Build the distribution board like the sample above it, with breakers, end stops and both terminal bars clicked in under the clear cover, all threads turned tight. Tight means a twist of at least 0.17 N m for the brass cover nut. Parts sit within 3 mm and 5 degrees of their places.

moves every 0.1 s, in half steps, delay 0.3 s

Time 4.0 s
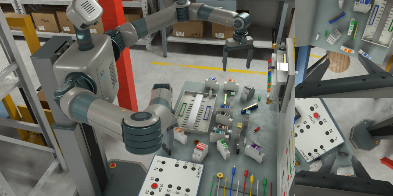C537 R499730469499600500447499585064e484635390 L604714584499600500402499478114e534645632

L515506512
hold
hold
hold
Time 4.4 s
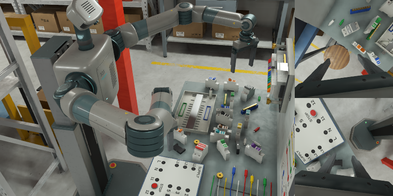C537 R499732469499600500447499585064e484637390 L612718591499600500410499456114e535647630

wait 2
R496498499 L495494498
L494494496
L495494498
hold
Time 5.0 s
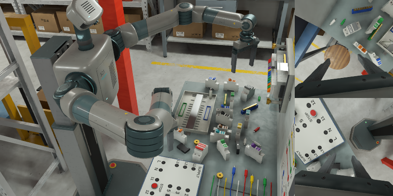C537 R499732469499600500447499585064e484637390 L612719591500600500410500456114e535647630

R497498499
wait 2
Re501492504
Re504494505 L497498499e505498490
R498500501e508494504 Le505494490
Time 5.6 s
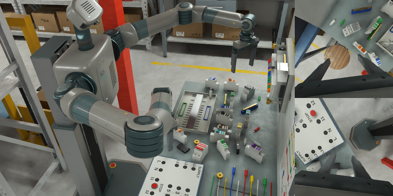C537 R499732469499600500447499585064e484637390 L612718591500600500410500456114e535646630

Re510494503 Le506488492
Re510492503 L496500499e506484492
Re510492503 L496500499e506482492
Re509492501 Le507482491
